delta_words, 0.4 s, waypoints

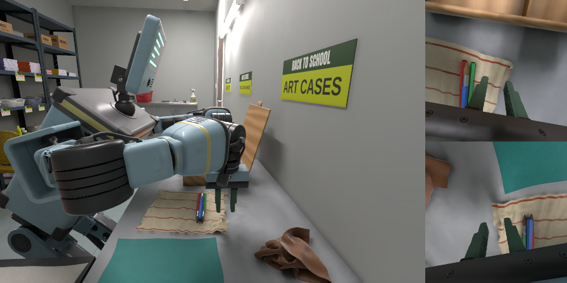R 41 322 556, 1 99 11, -100 2 -6, 29. L 31 326 757, 0 100 -4, 100 0 -3, 29. Base. Camera 398, 0 23 97, 100 -2 0

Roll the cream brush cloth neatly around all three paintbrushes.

R left 8 down 43 away 22 tipnear 2 cw 4 L right 12 down 38 near 8 tipaway 0 B500500500
